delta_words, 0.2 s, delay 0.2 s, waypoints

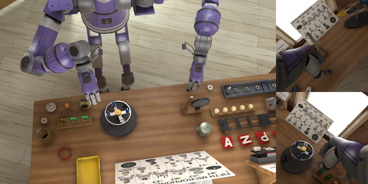R -160 969 480, 6 99 -13, 26 -14 -96, 23, tips 15 28 124, 24 66 125, 6 66 125, -10 40 64. L 294 1075 611, -1 100 -4, 11 4 99, 26, tips 15 -26 124, 24 -67 125, 7 -67 125, -10 -40 66. Base. Camera 1147, 2 89 46, 100 -3 0

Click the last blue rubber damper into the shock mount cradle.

R left 110 up 50 near 10 tipnear 2 ccw 6 close 1t500499500i500500500m500500500r500500501 L right 4 down 10 away 1 tipaway 0 close 1t500500500i500500500m500500500r500500500 B500500500
